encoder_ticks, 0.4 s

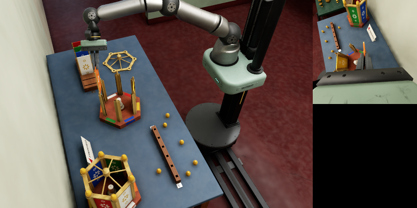R joints 18 56 25 41 17 77 -80, 765 21 326, 19 59 -79, 96 -29 1, 3. Torso joints 515. Camera 852 1023 1202, -23 -60 -76, -93 36 0
2251,2684,2335,2514,2240,2926,1135,3,515

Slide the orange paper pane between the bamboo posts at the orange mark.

2259,2703,2307,2620,2275,2822,1062,0,515
